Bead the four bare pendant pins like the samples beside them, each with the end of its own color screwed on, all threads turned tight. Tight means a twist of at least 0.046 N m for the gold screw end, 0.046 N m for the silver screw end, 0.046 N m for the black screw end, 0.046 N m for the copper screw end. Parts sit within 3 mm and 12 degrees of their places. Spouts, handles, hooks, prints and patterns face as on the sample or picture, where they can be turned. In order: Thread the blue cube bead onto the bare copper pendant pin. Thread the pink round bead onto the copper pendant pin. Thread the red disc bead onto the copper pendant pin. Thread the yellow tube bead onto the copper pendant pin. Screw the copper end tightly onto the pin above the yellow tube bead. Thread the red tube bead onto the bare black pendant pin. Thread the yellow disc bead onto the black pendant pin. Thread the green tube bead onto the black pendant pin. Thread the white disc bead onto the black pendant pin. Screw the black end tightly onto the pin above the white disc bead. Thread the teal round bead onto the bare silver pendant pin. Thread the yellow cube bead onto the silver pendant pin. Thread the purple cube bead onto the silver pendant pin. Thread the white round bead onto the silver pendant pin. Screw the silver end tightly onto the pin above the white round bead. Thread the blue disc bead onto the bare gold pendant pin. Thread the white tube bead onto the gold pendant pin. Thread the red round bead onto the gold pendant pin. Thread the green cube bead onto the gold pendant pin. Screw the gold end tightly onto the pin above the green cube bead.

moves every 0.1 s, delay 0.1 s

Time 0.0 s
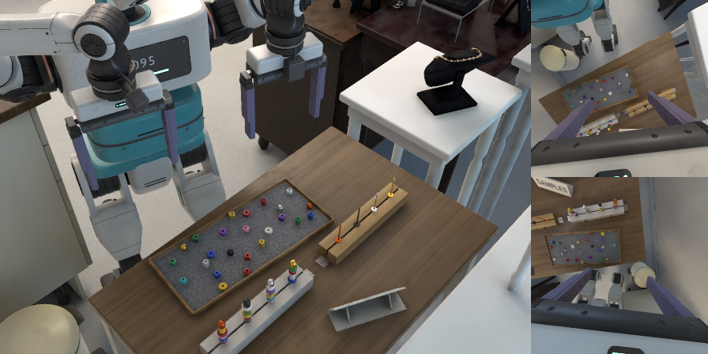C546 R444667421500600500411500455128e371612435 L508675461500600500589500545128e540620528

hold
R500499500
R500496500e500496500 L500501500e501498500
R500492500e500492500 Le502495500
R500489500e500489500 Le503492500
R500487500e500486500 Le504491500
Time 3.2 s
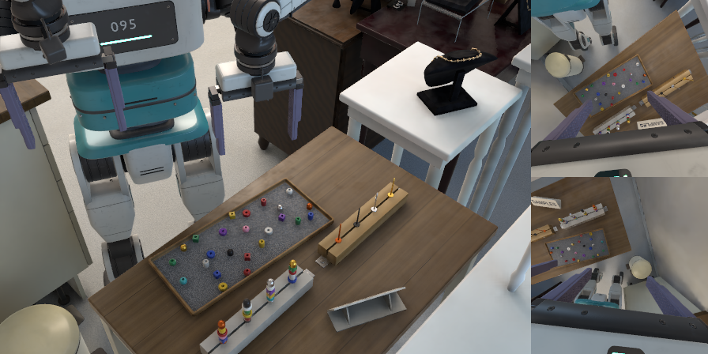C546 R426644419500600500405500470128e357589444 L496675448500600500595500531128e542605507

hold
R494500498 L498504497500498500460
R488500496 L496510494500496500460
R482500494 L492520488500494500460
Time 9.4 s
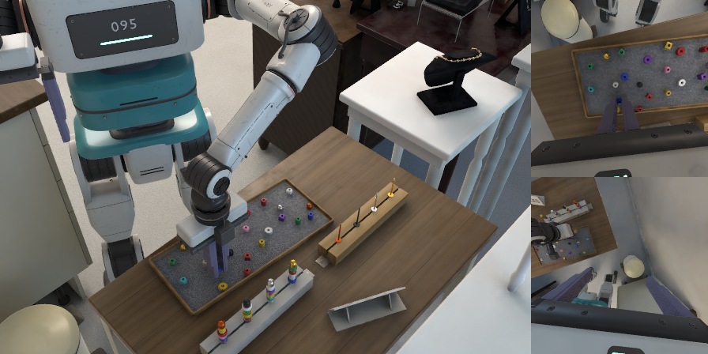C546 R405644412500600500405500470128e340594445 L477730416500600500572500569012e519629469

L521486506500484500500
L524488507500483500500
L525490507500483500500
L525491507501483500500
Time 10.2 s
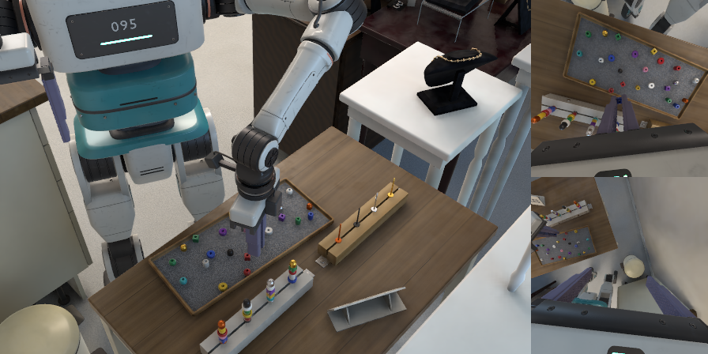C546 R405644412500600500405500470128e340594445 L498720422500600500529500596012e534622482

L526494508500483500500e515500516
L526494507500483499500e515502516
L526495507501482499500e515506516
L526495507501482500500
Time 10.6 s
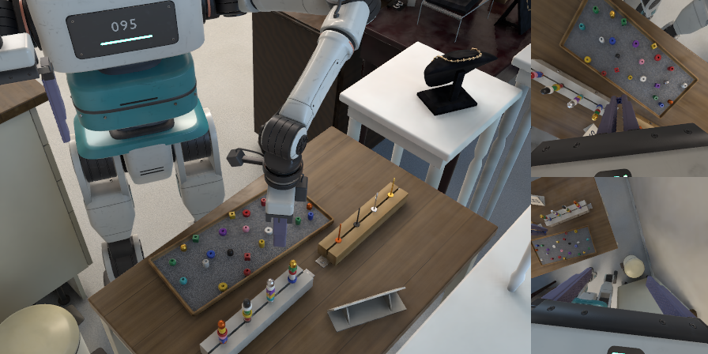C546 R405644412500600500405500470128e340594445 L509717425500600500502500600012e541624489

L527495507500483500500
L527495507500483500500
L526496507500483499500
L526497507500483499500e512508516
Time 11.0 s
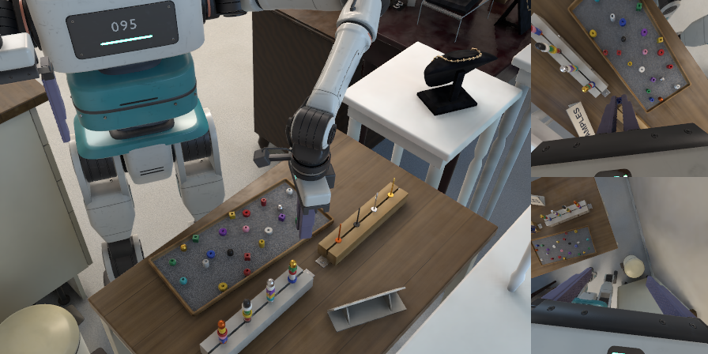C546 R405644412500600500405500470128e340594445 L521715428499600500475500597012e546624496

L526497507500483500500e511508515
L523498507500483500500
L520498505500483499500
L516499504500483499500
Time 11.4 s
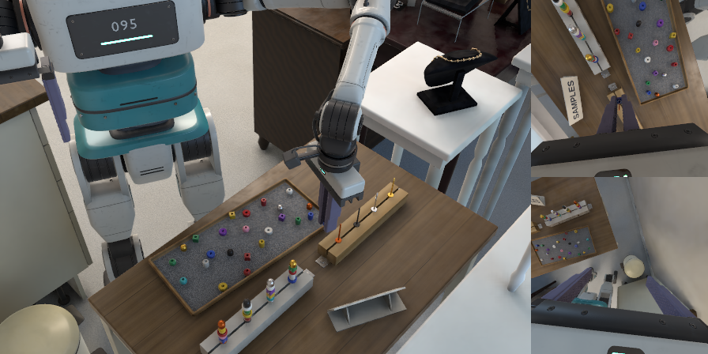C546 R405644412500600500405500470128e340594445 L532714432500600500451500587012e549626502

L513500503500484500500
L508500502500486500500
L504501502500490500500
L502501501500495500500
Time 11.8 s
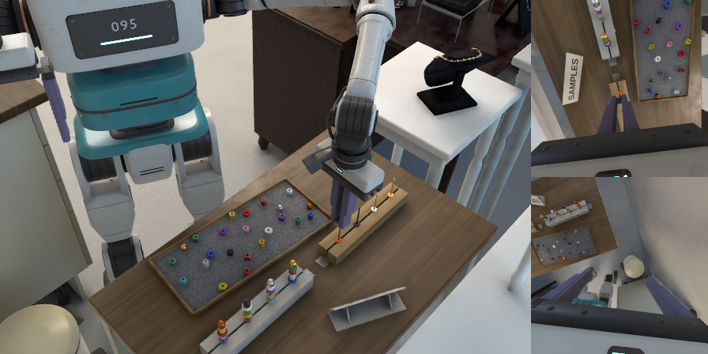C546 R405644412500600500405500470128e340594445 L537714433500600500432500573012e550626504

hold
hold
hold
L499501500
L499503500
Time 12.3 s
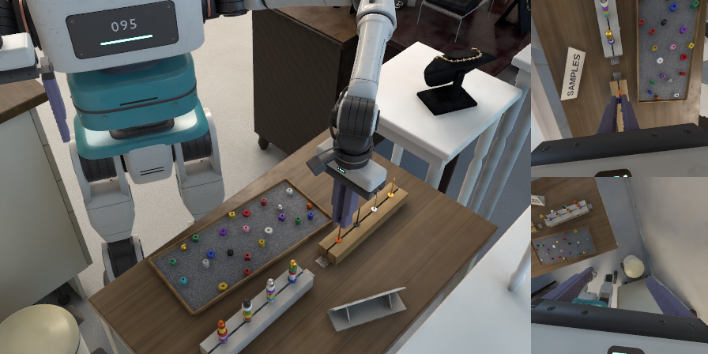C546 R405644412500600500405500470128e340594445 L537714433500600500430500571012e550626504

L499504500
L500505500
L500505500e502508500
L500504500e503509502
